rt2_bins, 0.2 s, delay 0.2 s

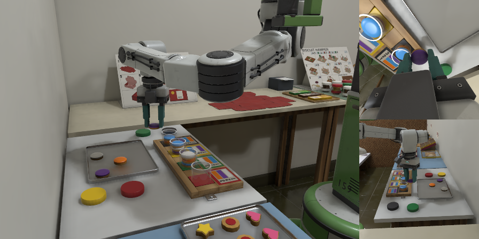R 720 -73 90, 0 0 -100, 94 -33 0, 37. Base. Camera 811 800 372, -19 -94 -30, -98 20 -1

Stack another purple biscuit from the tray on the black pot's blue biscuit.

0 118 130 120 129 128 117 160 128 128 128
